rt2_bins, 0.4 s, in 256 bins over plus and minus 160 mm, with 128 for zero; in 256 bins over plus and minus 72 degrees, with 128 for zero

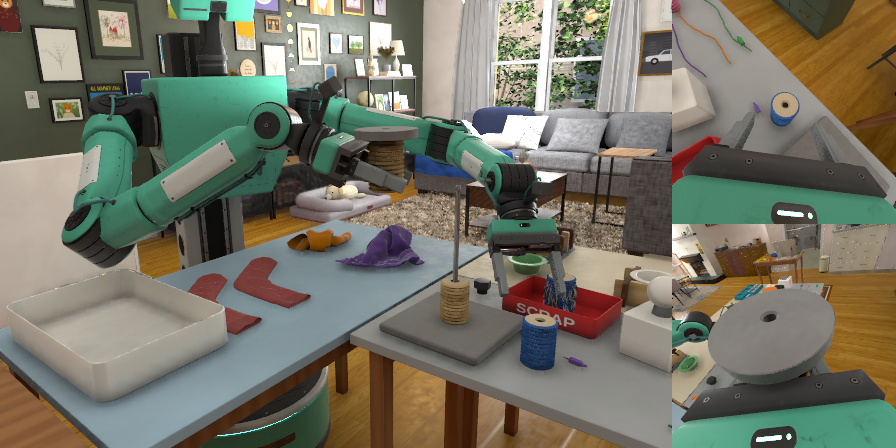R 776 48 959, 66 65 -38, 70 -71 0, 52. L 840 276 756, 57 -34 -75, -51 -86 0, 84. Base. Camera 1381 -404 1098, -84 47 -26, 50 87 -3

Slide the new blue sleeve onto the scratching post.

0 128 128 128 128 128 128 158 132 125 122 128 128 128 60 128 128 128
